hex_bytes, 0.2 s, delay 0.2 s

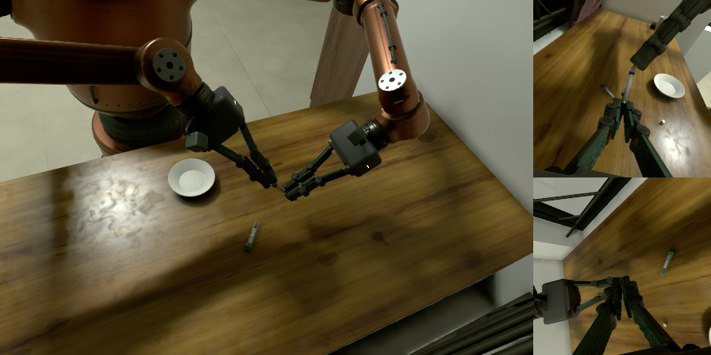R 44 536 378, 65 73 -22, -75 57 -32, 4. L 108 600 393, -76 57 -32, -39 0 92, 8. Camera 1447, 7 82 57, 100 -9 0

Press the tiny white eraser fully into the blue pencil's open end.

8277FB80C7FA66F7F8FFF800800800800800800FF2
